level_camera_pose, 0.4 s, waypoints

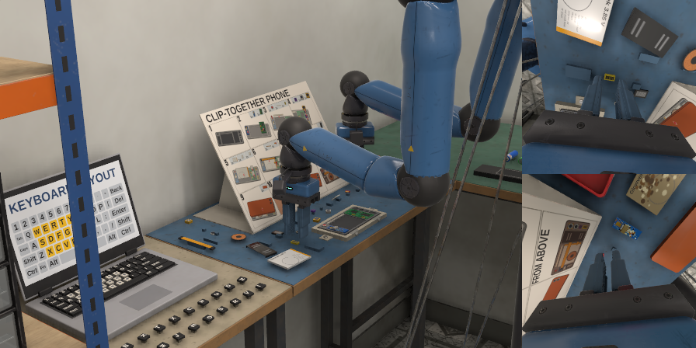R 226 646 1857, 1 100 0, 100 -1 0, 13. L 60 675 1540, 0 100 0, -81 0 59, 25. Base. Camera 706, -1 33 94, 100 3 0
R556662714501600500600499500013 L515669635500600500419500559025 B500500500

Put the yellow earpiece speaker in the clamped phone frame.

R556661714 L515672635500600499419500558025
